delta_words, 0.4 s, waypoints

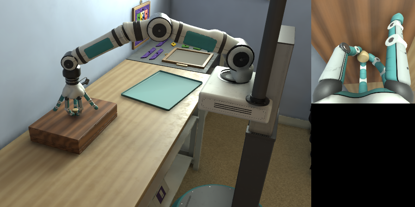R -343 774 1323, 0 100 0, 14 0 -99, 20, tips 0 -19 145, 95 -31 143, 10 14 145, -10 14 145, -95 -31 143. Base. Camera 866, 2 48 88, 100 -4 0

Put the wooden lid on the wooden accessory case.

R down 2 near 1 close 15t500512494i502499499m494490494r506490494l497499498 B500500500
